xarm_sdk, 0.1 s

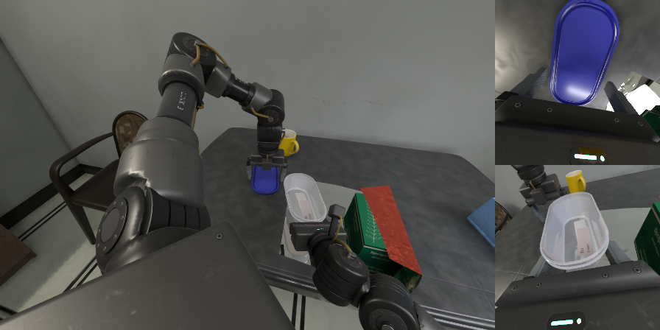R 409 313 86, 44 82 -38, 88 -47 -1, 82. L 441 552 26, 5 8 -100, 82 -58 0, 110. Camera 94 76 545, 39 68 -62, 87 -49 0
right.set_servo_cartesian([409.0, 313.2, 85.7, -178.9, -67.8, 60.7])
right.set_gripper_position(632)
left.set_servo_cartesian([441.4, 551.7, 26.3, -180.0, -5.3, 54.7])
left.set_gripper_position(850)

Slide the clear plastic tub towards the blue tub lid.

right.set_servo_cartesian([408.2, 312.7, 86.3, -179.0, -68.0, 60.9])
right.set_gripper_position(555)
left.set_servo_cartesian([441.0, 540.7, 78.0, -180.0, -5.4, 55.2])
